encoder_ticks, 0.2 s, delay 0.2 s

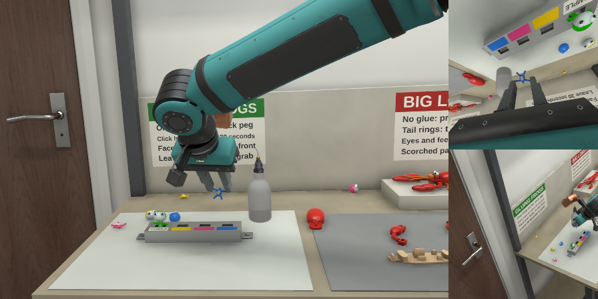R joints -44 -6 118 -41 66 94, 540 280 896, 51 -34 -79, 55 83 -1, 28. Camera -199 451 1122, 95 -24 -20, -25 -97 -5
1545,1979,3389,1579,2796,3122,28

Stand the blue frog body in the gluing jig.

1481,1897,3501,1392,2703,3140,25
